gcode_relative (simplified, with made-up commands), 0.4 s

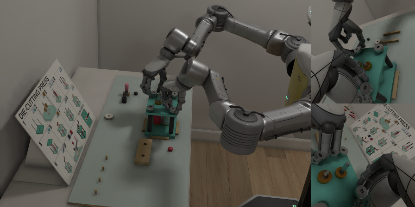R 666 -44 140, -1 -1 -100, 78 62 -2, 28, tips 15 29 133, 26 73 135, 7 73 135, -11 45 63. L 581 76 142, -1 1 -100, -69 72 1, 28, tips 15 -29 134, 25 -74 136, 7 -72 135, -11 -44 64. Base. Camera 562 1414 958, 6 -86 -51, -99 -10 5

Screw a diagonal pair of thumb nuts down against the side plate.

T1 G91 G1 X1.9 Y-0.2 Z0.4 A-0.3 B0.0 C41.4 S27.1
T1 M100 (thumb) -0.2 1.5 0.6
T1 M100 (index) 0.0 -1.1 0.0
T1 M100 (middle) -0.1 -1.9 0.4
T1 M100 (ring) 0.0 -1.2 9.1
T2 G91 G1 X-0.1 Y-1.0 Z0.5 A-0.4 B-0.4 C42.3 S27.6
T2 M100 (thumb) 0.5 -1.1 0.1
T2 M100 (index) 0.0 3.6 -0.4
T2 M100 (middle) 0.0 -0.4 1.2
T2 M100 (ring) 0.0 0.1 6.6
